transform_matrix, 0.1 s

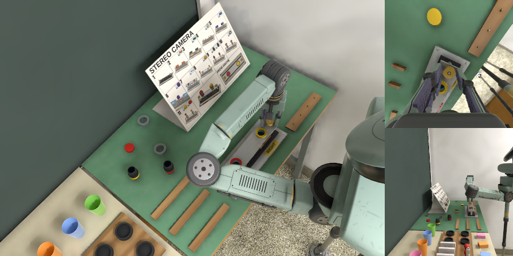R 472 -270 912, 0 0 -100, -99 -16 0, 33. Base. Camera 323 447 2007, 30 -45 -84, -91 -40 -11
matrix: 0.162 -0.987 0.003 0.472 -0.987 -0.162 0.004 -0.270 -0.003 -0.004 -1.000 0.912; gripper: 0.033
base: 0.000 0.000 0.000

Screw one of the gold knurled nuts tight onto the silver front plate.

matrix: 0.159 -0.987 0.004 0.472 -0.987 -0.159 0.001 -0.270 -0.001 -0.004 -1.000 0.912; gripper: 0.039
